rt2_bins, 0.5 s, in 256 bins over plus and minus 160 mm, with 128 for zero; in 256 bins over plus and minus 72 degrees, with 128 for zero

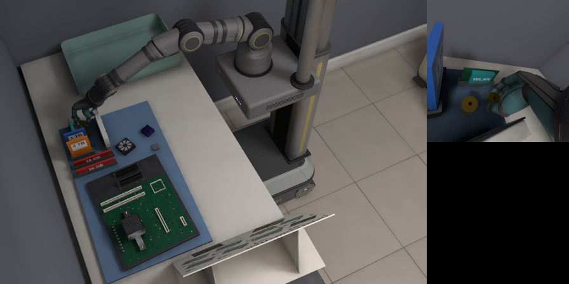R 724 -40 32, 17 17 -97, 69 -72 0, 17, tips 12 24 104, 21 54 106, 6 53 105. Base. Camera 723 1138 1398, -23 -54 -81, -91 42 -2

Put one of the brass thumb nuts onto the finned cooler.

0 128 128 199 128 128 128 246 128 128 128 128 128 128 128 127 128 128 128 128
